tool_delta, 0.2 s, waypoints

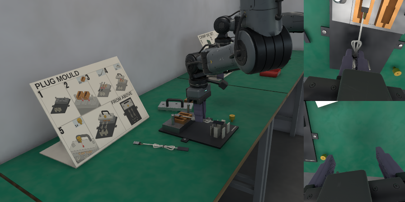R 291 327 1131, 0 100 0, 34 0 94, 92. L 156 422 885, 5 100 -3, 59 0 80, 13. Base. Camera 489, -2 36 93, 100 6 0

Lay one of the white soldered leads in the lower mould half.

R500500500499500498500 L500500500500500500487 B500500500
